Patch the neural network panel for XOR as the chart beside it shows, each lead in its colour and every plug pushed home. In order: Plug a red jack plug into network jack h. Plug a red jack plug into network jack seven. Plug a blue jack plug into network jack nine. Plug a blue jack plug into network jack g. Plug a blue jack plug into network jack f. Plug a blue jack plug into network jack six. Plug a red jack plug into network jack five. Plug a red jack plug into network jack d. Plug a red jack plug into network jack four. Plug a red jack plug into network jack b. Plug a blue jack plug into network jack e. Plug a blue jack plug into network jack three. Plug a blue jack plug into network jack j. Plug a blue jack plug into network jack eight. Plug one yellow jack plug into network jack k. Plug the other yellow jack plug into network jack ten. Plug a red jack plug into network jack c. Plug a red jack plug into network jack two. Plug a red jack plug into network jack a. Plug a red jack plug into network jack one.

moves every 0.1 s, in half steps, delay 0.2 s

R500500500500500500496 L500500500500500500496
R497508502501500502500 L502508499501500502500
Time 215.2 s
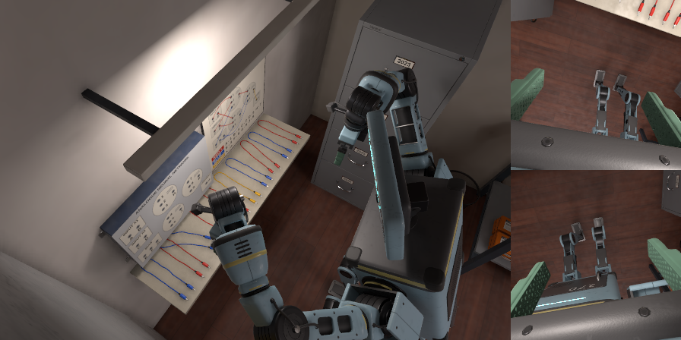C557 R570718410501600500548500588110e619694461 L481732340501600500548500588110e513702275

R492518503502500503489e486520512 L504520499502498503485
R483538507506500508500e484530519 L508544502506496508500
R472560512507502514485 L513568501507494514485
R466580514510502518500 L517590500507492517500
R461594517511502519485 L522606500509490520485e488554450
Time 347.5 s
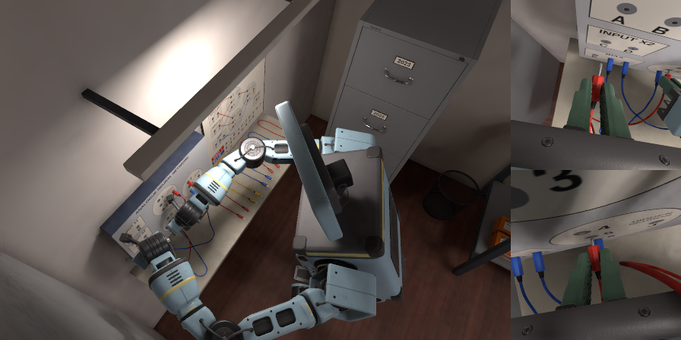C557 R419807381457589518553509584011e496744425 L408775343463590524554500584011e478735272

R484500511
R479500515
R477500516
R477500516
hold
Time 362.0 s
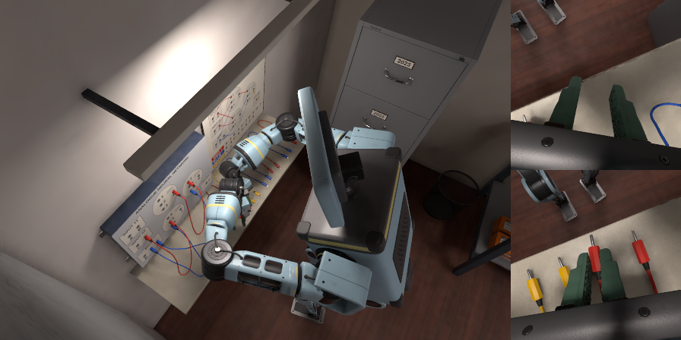C557 R494833414536587468433500425011e534766475 L484818384513594469407500462033e471744327

R551488557499506498500 L507538556491496497500
R552492559498506497500e557484555 L507538556492496496500
R545492552499506498500 L506532552493496497500
R533494538499504498500 L505524535494496499500
R521496524 L503516522497498499500
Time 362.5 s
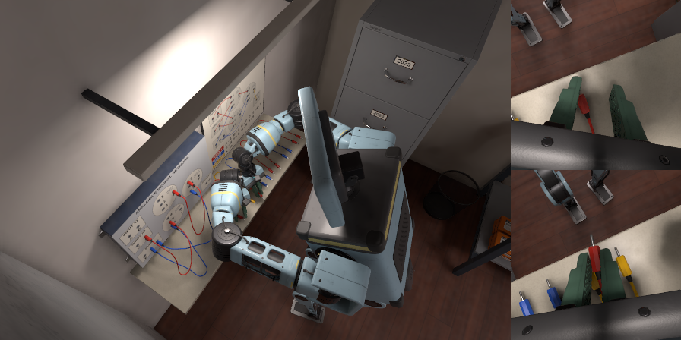C557 R507830428536586464429500430011e547762490 L485827398518591462409501459033e476752344

R510498510 L500508510
hold
R500500500
hold
L500502500500500500493
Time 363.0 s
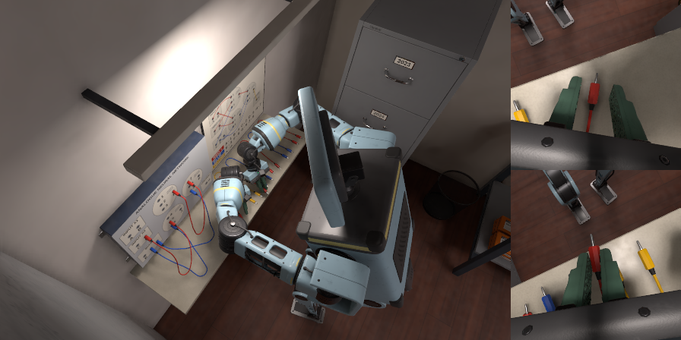C557 R510829432536586463428500430011e553761495 L486830402519590460409500458033e480756351

L498512501497500499500
L496526501496502498492
L495536503
L496538505
L497528507498500501500
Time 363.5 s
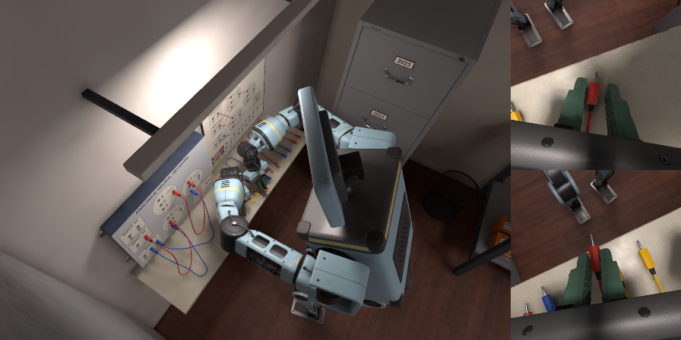C557 R510829433536586464428500430011e553761495 L485833402519589458409500458022e482758353

L497514507
L498506504
hold
L498502501
L498502501500500500478
hold
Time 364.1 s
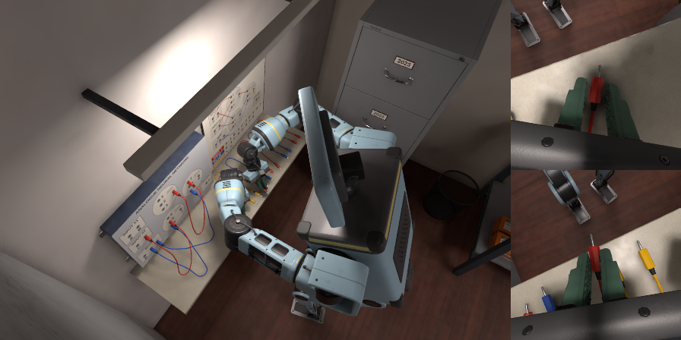C557 R511829433536586464428500430011e553761495 L485838404519589458409500458022e484762356

hold
hold
hold
hold
L501496497
L503488493
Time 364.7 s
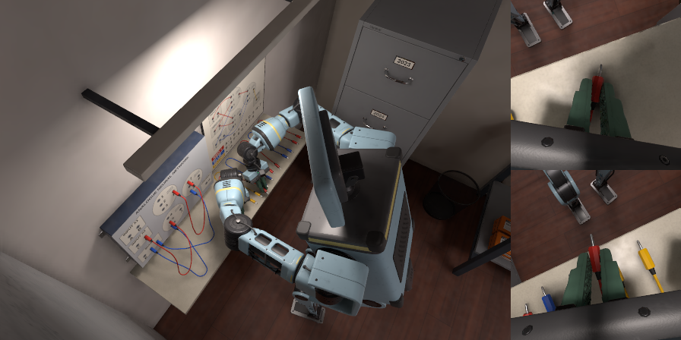C557 R511829433536586463428500430011e553761495 L485838404520588458409500458011e485762356

R502494499501498502500 L507472488503500501500
R503486498505494504500 L510458483506500501500
R505470494508484509500 L514440478509500503500
R509454492511472512500 L519424475513500505500e464436447
R511434488514462517500 L524410474517500508500
